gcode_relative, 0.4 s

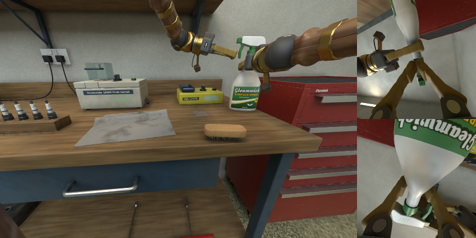R 730 188 1034, 86 51 -9, -51 86 -2, 38. L 687 241 1075, 49 -83 -26, 86 51 0, 0. Camera 157 60 1021, 71 60 -37, 65 -76 -1

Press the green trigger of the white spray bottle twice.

T1 G91 G1 X-4.5 Y6.8 Z0.7 A0.0 B0.0 C0.0 S19.5
T2 G91 G1 X11.1 Y-18.8 Z0.3 A0.0 B0.0 C0.0 S0.1
